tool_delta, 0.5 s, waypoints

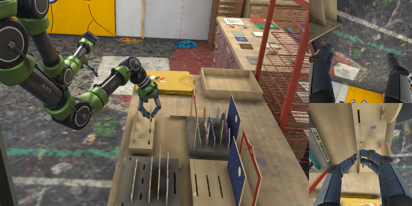R 7 721 1204, 8 100 0, -100 8 4, 0, tips 0 -11 146, 12 5 145, -12 6 144. L -375 755 1666, 7 97 24, -97 11 -20, 126, tips 0 75 145, 12 -74 147, -12 -74 147. Camera 845, 2 48 88, 100 -4 0

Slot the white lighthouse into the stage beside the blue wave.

R585496438501500501500t500509496i500491496m500493497 L499500500500500500500
